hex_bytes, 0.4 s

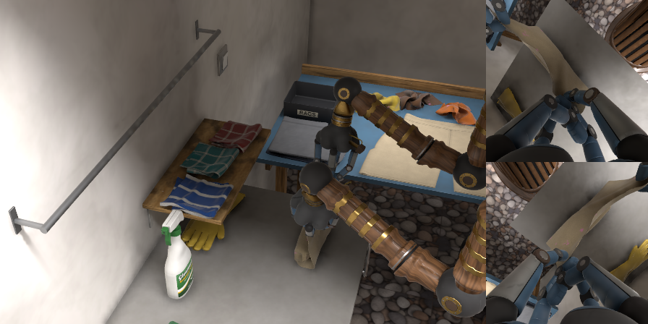R 257 1146 1482, -13 97 -21, -95 -6 32, 0, tips 0 -10 178, -25 0 113, 0 7 176, 16 0 147. L 187 1155 1273, 8 91 40, 94 6 -32, 0, tips 0 4 174, -25 0 113, 0 -14 180, 16 0 147. Base. Camera 2206, -1 59 81, 100 1 0

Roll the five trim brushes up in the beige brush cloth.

8018958378367FB809FFF8008008008008008008008008008008008007F17448297D97F47D6FFF800800800800800800800800800800800800800800800
